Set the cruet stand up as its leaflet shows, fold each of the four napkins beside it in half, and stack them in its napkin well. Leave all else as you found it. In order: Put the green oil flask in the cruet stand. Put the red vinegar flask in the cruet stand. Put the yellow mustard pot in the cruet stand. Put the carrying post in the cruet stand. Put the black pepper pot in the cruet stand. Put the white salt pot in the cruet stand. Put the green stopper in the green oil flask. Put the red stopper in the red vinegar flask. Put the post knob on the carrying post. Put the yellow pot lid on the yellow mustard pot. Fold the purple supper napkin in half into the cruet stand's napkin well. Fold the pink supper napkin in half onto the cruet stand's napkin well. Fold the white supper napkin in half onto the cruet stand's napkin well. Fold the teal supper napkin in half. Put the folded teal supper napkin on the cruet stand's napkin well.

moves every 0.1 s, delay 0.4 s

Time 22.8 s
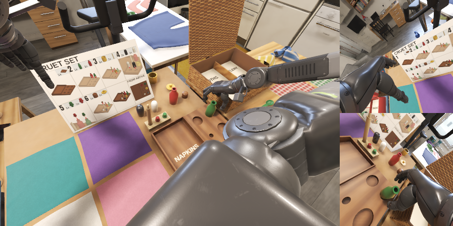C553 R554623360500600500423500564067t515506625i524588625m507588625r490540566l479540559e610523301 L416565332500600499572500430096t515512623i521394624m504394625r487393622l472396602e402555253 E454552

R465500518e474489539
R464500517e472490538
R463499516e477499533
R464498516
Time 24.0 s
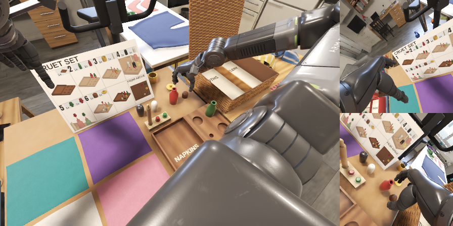C553 R518615379500600499423501564067t515505625i524588625m507588625r490540566l479540559e594527329 L416566332500600499572500430096t515512623i521394624m504394625r487393622l472396602e403555253 E454552

R500535499
R501530499t500503500i500497500m500497500
R501524499i500499500m500499500
R500518498t500511500i499495500m500495499r500500499l500500499
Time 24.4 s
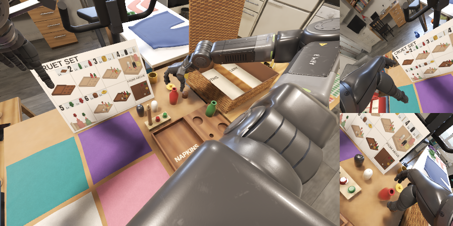C553 R510624383500600499423501564067t515505625i524588625m507589625r490540566l479540559e592546335 L416566332500600499572500430096t515512623i521394624m504394625r487393622l472396602e403555253 E454552

R500509499t500501500i500499500m500499500r500500501l500499500
Rt500509500i499494500m500494500r500500499l500500499
Rt500497500i501500500m500499500r500500501l500500501
Ri500501500
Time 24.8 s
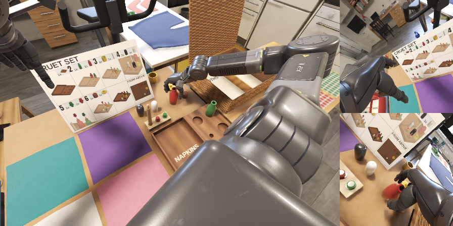C553 R510635383500600499423500564064t515507625i524586625m507587625r490540566l479540559e591552336 L416566332500600499572500430096t515512623i521394624m504394625r487393622l472396602e403555253 E454552

Rm500502500
Ri500501500
R500498498
hold
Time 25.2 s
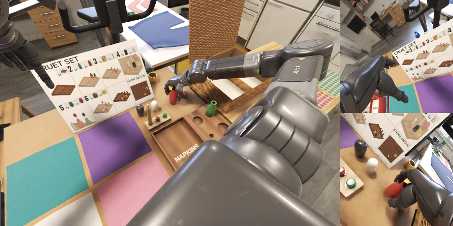C553 R510638384500600500423500564053t515514625i523582625m507583625r490540565l479539559e591554336 L416566332500600499572500430096t515512623i521394624m504394625r487393622l472396602e403555253 E454552

hold
hold
Rt500505500i500495500m500495500
hold
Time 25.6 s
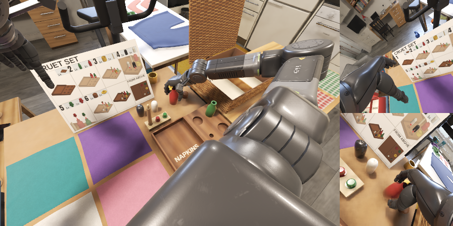C553 R510638383500600500423500564059t515510625i524584625m507584625r490540566l479539560e591554336 L416566332500600499572499430096t515512623i521394624m504394625r487393622l472396602e403555253 E454552

Ri500495500m500495500
Rt500504500i500495500m500495500
Rt500504500i500495500m500495500
Rt500504500i500495500m500495500
Rt500504500i500494500m500495500
Rt500501500i500499500m500499500
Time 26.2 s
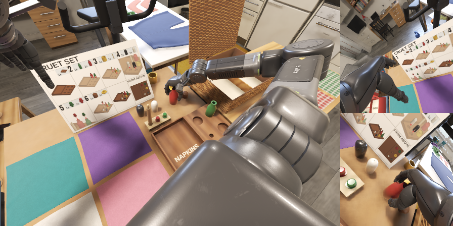C553 R510638383500600500423500564050t515514625i524580626m507580625r490540566l479539560e591554336 L416566332500600499572499430096t515512623i521394624m504394625r487393622l472396602e403555253 E454552

Rt500510498i499496499m500496499r500500498l500500499
Rt501519496i499493498m499493497r500500497l500500497
Rt502524495i499489498m499490497l501500497
Ri499489498r500500497
Rt502523495i499487498m500488497r500500497l501501498
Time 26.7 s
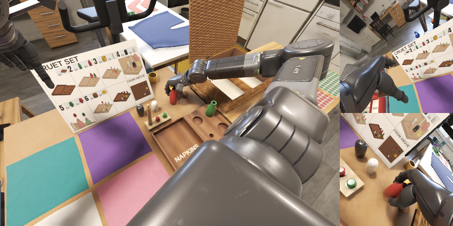C553 R510638383500600500423500564043t515516625i524574626m507574626r490540566l479539560e591554336 L416566332500600499572499430096t515512623i521394624m504394625r487393622l472396602e403555253 E454552

Rl500500498
Rr500500497l500500498
Rt501523494r500500497l500500498
hold
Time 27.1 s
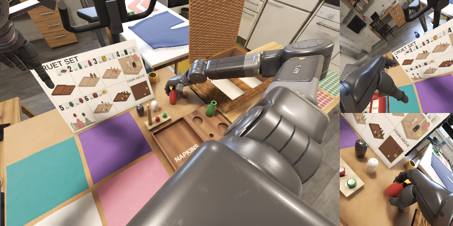C553 R510638383500600500423500564040t515519624i524574625m506574625r490540563l479539557e591554336 L416566332500600499572500430096t515512623i521394624m504394625r487393622l472396602e403555253 E454552

R500495498r500501497l500501498
R500488498
R500480499
R500474499r499501499l500501499
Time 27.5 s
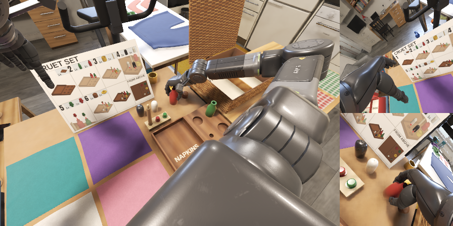C553 R510638383500600500423500564039t515519624i524573626m506574625r490540560l479540554e591554336 L416566332500600499572500430096t515512623i521394624m504394625r487393622l472396602e403555253 E454552

R502471497
R505472492500499500500
R510478486500497500500i498488497r500501499
R516487479500495500500
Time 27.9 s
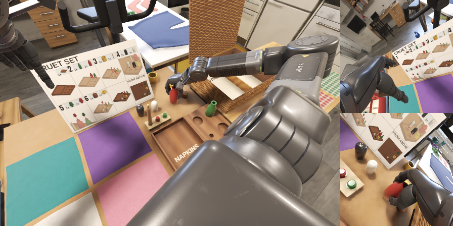C553 R510634383500600500423500564039t515519624i524573626m506574625r491541557l479541552e592551336 L416566332500600499572499430096t515512623i521394624m504394625r487393622l472396602e403555253 E454552

R520494473500493500500
R522497471500493500500
R522498470500493500500
R522499470500493500500
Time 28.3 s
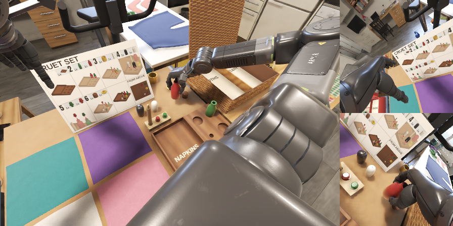C553 R513624381500600500422500562039t515519624i524573626m506574625r490542557l478542552e593539333 L416566332500600499572499430096t515512623i521394624m504394625r487393622l472396602e403555253 E454552

R522499470500492500500
R522499470499492500500
R522499469499493500500
R521500469500493500500
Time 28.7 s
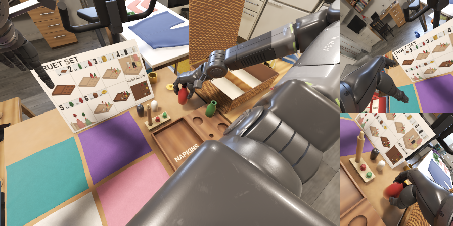C553 R522623370500600500416500554039t515519624i524573625m506574625r490542556l478542551e593524328 L416566332500600499572499430096t515512623i521394624m504394625r487393622l472396602e403555253 E454552

R519503474500494500500
R515509480500495500500
R510514487
R505515493
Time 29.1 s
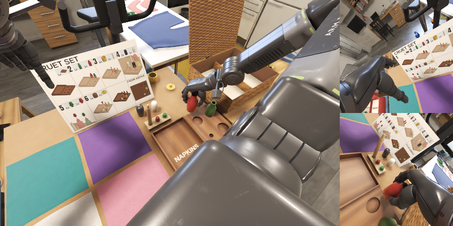C553 R531623358500600500411500545039t515519624i524573625m506574625r490542556l478542551e587509325 L416566332500600499572500430096t515512623i521394624m504394625r487393622l472396602e403555253 E454552

R502512496499500499500
hold
R499500499
hold
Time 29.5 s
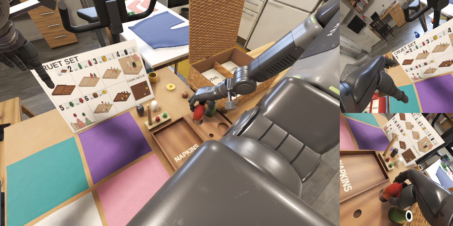C553 R538626350499600500408499539039t515519624i524573625m506574625r490542556l478542551e589509323 L416566332500600499572500430096t515512623i521394624m504394625r487393622l472396602e403555253 E454552

hold
hold
hold
hold
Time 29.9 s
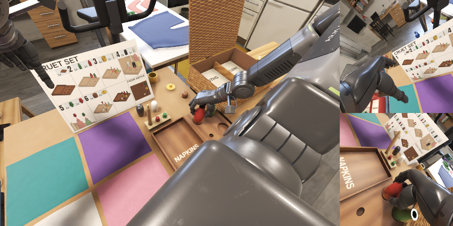C553 R538630349500600500408500539039t515519624i524573625m506574625r490542556l478542551e591512324 L416566332500600499572500430096t515512623i521394624m504394625r487393622l472396602e402555253 E454552

R499499499
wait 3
R500500499
R500502499
R500503499
R499503499
R499503498
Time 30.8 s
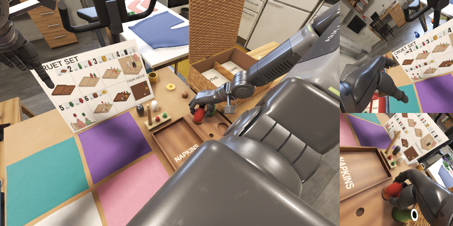C553 R538630349500600499408500539039t515519624i524573625m506574625r490542556l478542551e591513324 L416566332500600499572500430096t515512623i521394624m504394625r487393622l472396602e403555253 E454552

R499503498
R500503498
R499503499
R499503499
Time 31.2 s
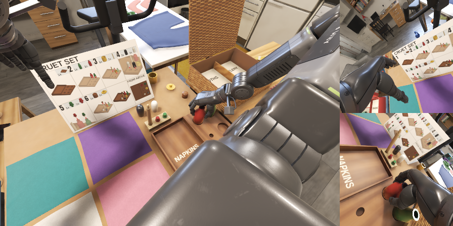C553 R538632350500600499408500539039t515519624i524573625m506574625r490542556l478542551e592515324 L416566332500600499572500430096t515512623i521394624m504394625r487393622l472396602e403555253 E454552

R499504499
R500504499
R499503499
R500503499501500500500
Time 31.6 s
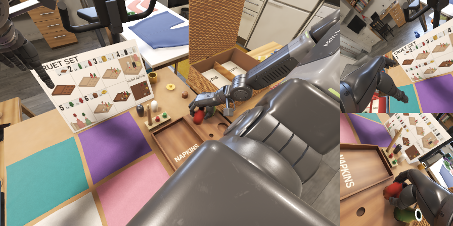C553 R538634349500600499408500539039t515519624i524573625m506574625r490542556l478542551e593517324 L416566332500600499572500430096t515512623i521394624m504394625r487393622l472396602e403555253 E454552

R499499499500500500500
hold
R499499499
hold
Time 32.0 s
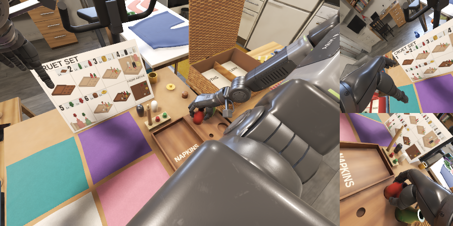C553 R538635350500600500408500539039t515519624i524573625m506573625r490542556l478542551e595519325 L416566332500600499572500430096t515512623i521394624m504394625r487393622l472396602e403555253 E454552

hold
hold
Rt500521495i498490498m500490497r500501500
Rt500510499i499495500m500496499
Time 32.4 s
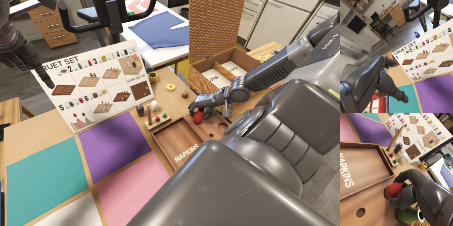C553 R538635350500600499408500539039t515519624i524573625m506573625r490542556l478542551e594519325 L416566332500600499572500430096t515512623i521394624m504394625r487393622l472396602e403555253 E454552

Rt500499500i500501500m500501500r500499500
Rr500499500
Rt500499500i500502500m500502500
Rt500499500i500502500m500502500
Rt500497500i500504500m500504500
Rt500494500i500507500m500507500r500500503l500499501
Rt500495500r500499504l500498505
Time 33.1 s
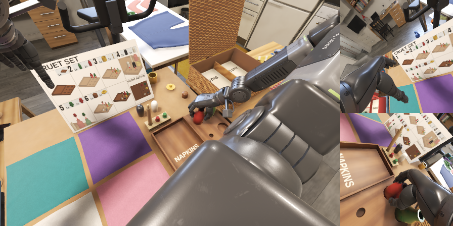C553 R538635350500600499408500539044t515516624i524575625m506575625r490542556l478542551e594519325 L416566332500600499572500430096t515512623i521394624m504394625r487393622l472396602e403555253 E454552

Rt500497500r500499508l500499504
Rr500499506l500499503
Rl500500502
Rt500501500r500500502
Rr500500502l501500502
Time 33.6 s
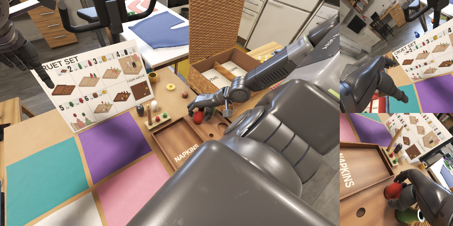C553 R538635350500600499408500539056t515511624i524582626m506582625r490541560l478540554e594519325 L416566332500600499572500430096t515512623i521394624m504394625r487393622l472396602e403555253 E454552

hold
Rt500499500i500501500m500501500l501500502
R500494498t500493500i500507500m500507500
R499485498t500491500i500509500m500509500
R499474499501501500500l500499501
R499466499501502500500
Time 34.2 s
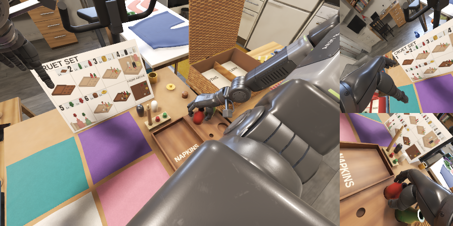C553 R538635350500600499408500539056t515511624i524582625m506582625r490540566l479540558e594519325 L416566332500600499572500430096t515512623i521394624m504394625r487393622l472396602e403555253 E454552

R498463501501503500500
R496465504500504500500
R492474513499507500500
R489487525500512500500
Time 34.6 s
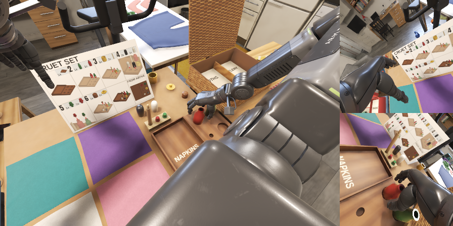C553 R538630349500600500408500539071t515504624i524590626m506590625r490540566l479540559e592513323 L416566332500600499572500430096t515512623i521394624m504394625r487393622l472396602e402555253 E454552

R488496529500514500500
R489499526500513501500
R490499524500512500500e536541496
R487499526500513500500e526542503
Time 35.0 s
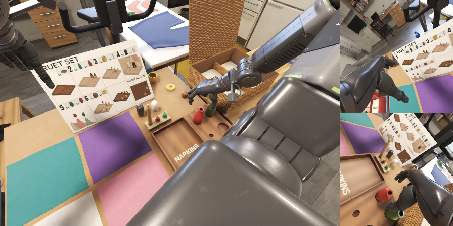C553 R537616354500600500412500547074t515502624i524591626m506591625r490540566l479539560e584499319 L416566332500600500572500430096t515512623i521394624m504394625r487393622l472396602e403555253 E454552

R486499532501515499500e516540510
R484500534501516500500
R484500535501516500500
R482501534501514500500
